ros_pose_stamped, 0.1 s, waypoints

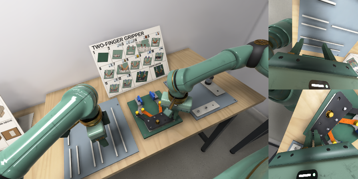R 402 -56 47, 0 1 -100, 69 73 1, 8. L 421 248 101, 0 1 -100, 100 -1 0, 64. Base. Camera 161 178 556, 67 -20 -72, -39 -92 -10
right_pose: {position: {x: 0.4023, y: -0.0565, z: 0.0468}, orientation: {x: -0.370, y: -0.929, z: -0.004, w: 0.003}}
right_gripper: {position: 0.0082}
left_pose: {position: {x: 0.4211, y: 0.2475, z: 0.1006}, orientation: {x: -0.710, y: -0.705, z: -0.003, w: 0.001}}
left_gripper: {position: 0.0641}
base: {forward: 0.0000, left: 0.0000, turn_left: 0.000}

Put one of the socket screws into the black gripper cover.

right_pose: {position: {x: 0.4027, y: -0.0564, z: 0.0458}, orientation: {x: -0.598, y: -0.801, z: -0.004, w: 0.002}}
right_gripper: {position: 0.0000}
left_pose: {position: {x: 0.4210, y: 0.2470, z: 0.1000}, orientation: {x: -0.713, y: -0.701, z: -0.004, w: 0.000}}
base: {forward: -0.0001, left: 0.0005, turn_left: 0.000}
